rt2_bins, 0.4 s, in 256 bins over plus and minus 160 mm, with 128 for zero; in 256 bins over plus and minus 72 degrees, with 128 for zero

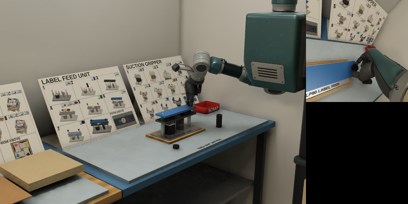R 543 -178 136, 2 1 -100, 79 -62 1, 11, tips 14 28 125, 15 64 126, 6 44 74, -10 41 66, -21 39 60. Base. Camera -529 1175 597, 67 -70 -26, -72 -69 0

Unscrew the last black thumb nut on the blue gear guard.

0 128 128 128 127 128 147 255 130 140 124 130 118 124 128 128 125 128 128 125 129 128 126 128 128 128
